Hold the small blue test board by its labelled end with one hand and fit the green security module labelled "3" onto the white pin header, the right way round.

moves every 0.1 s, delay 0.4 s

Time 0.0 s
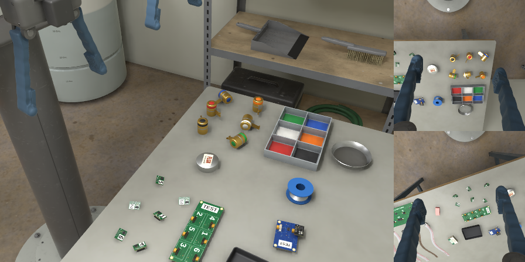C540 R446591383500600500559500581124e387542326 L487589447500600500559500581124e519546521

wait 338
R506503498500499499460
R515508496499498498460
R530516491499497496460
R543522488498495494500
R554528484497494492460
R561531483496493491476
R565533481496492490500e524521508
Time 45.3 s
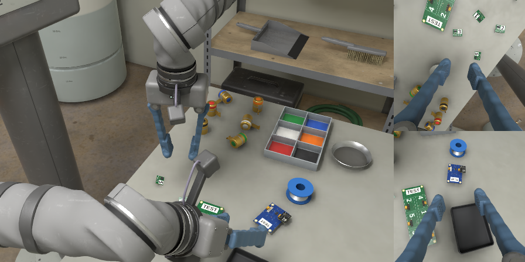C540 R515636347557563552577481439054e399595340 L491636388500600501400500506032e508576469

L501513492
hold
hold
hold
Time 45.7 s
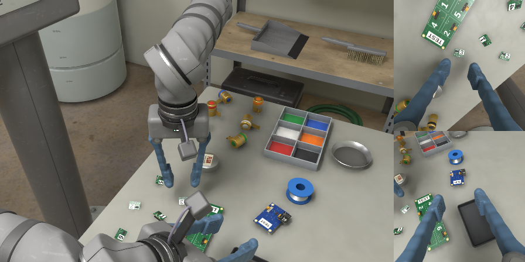C540 R513634345559553560572499430054e398596340 L491645381500600501400500498032e504579463

hold
hold
hold
hold
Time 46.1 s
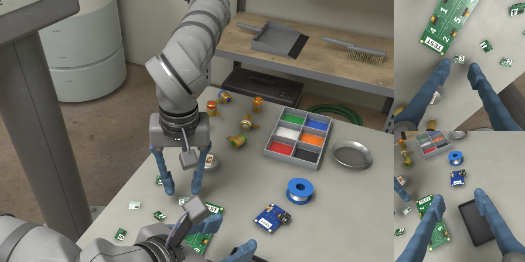C540 R513634345559553561571500430054e398596340 L491647380500600500400500498032e503580463

hold
hold
hold
hold
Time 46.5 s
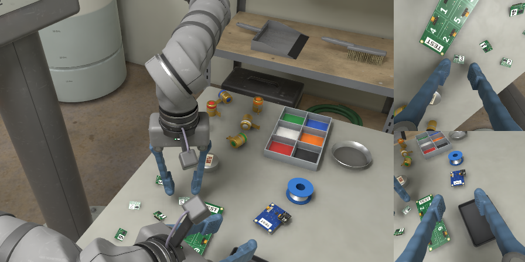C540 R513634345559553561571500430054e398596340 L491647380500600500400500498032e503580463

hold
hold
hold
hold
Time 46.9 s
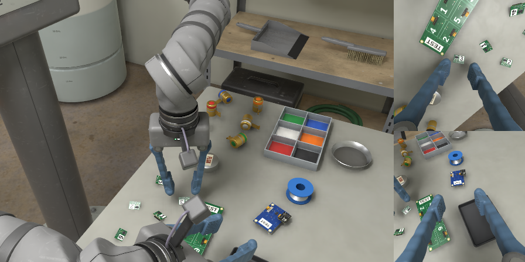C540 R513634345559553561571500430054e398596340 L491647380500600500400500498032e503580463

hold
hold
hold
hold
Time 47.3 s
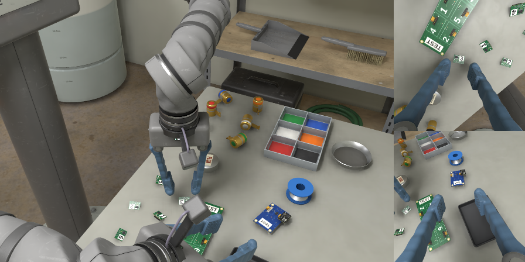C540 R513634345559553561571500430054e398596340 L491647380500600500400500498032e503580463

hold
hold
hold
hold
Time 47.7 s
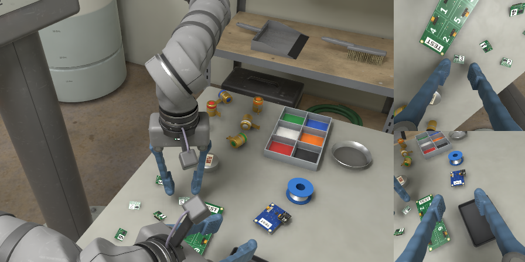C540 R513634345559553561571500430054e398596340 L491647380500600500400500498032e503580463

hold
hold
hold
hold
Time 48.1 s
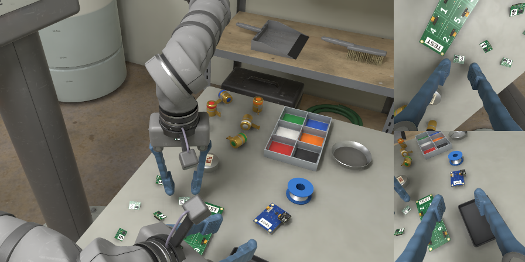C540 R513634345559553561571500430054e398596340 L491647380500600500400500498032e503580463

hold
hold
hold
hold
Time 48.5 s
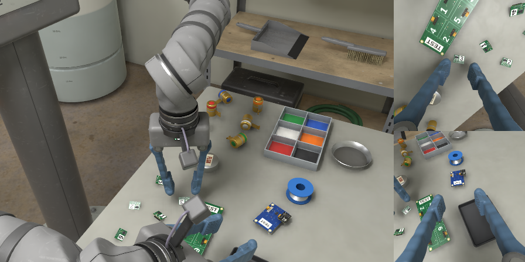C540 R513634345559553561571500430054e398596340 L491647380500600500400500498032e503580463

hold
hold
hold
hold
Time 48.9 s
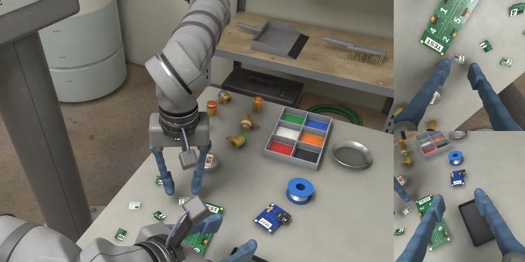C540 R513634345559553561571500430054e398596340 L491647380500600500400500498032e503580463

hold
hold
hold
hold
